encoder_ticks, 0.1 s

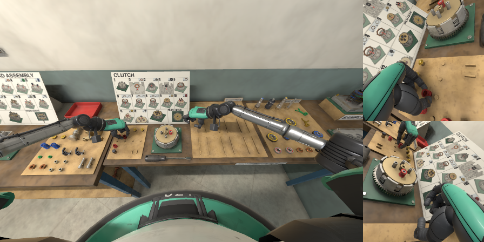R joints 44 47 -67 95 81 -36 -30, 468 -78 72, 8 16 -98, 46 87 18, 14, tips 17 26 106, 17 68 108, 6 43 74, -10 40 66, -21 39 60. L joints 47 67 -77 91 102 -34 -47, 444 288 28, -1 0 -100, -61 79 1, 6, tips 15 -31 124, 16 -60 125, 7 -44 67, -10 -40 59, -21 -40 53. Torso joints 411. Base. Head -3 51. Camera 80 -4 595, 62 -3 -78, -5 -100 0
2547,2580,1289,3133,2964,1633,1705,14,17,26,106,17,68,108,6,43,74,-10,40,66,-21,39,60,2588,2812,1175,3078,3204,1663,1517,6,15,-31,124,16,-60,125,7,-44,67,-10,-40,59,-21,-40,53,411,0,0,2048,2014,2627

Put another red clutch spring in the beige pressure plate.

2546,2580,1290,3132,2966,1634,1704,14,17,26,106,17,68,108,6,44,74,-10,40,66,-21,39,60,2621,2828,1175,3142,3143,1641,1614,0,15,-38,122,17,-53,123,7,-44,65,-10,-41,58,-21,-41,52,411,0,0,2048,2014,2626
